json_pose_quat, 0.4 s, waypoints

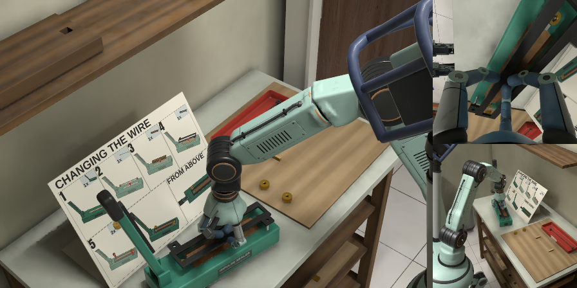R 391 276 88, 2 1 -100, 98 -22 2, 13, tips 0 -18 132, 9 9 130, -9 9 130. Base. Camera -242 953 1214, 51 -54 -67, -75 -66 -4
{"arm": {"position": [0.391, 0.276, 0.088], "rotation": [0.001, 0.780, 0.626, 0.012], "gripper": 0.013, "thumb": [0.000, -0.018, 0.132], "index": [0.009, 0.009, 0.130], "middle": [-0.009, 0.009, 0.130]}, "base": [0.000, 0.000, 0.000]}

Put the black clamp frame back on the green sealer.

{"arm": {"position": [0.391, 0.275, 0.086], "rotation": [0.000, 0.780, 0.626, 0.013], "gripper": 0.000, "thumb": [0.000, -0.011, 0.129], "index": [0.006, 0.003, 0.127], "middle": [-0.007, 0.004, 0.127]}}
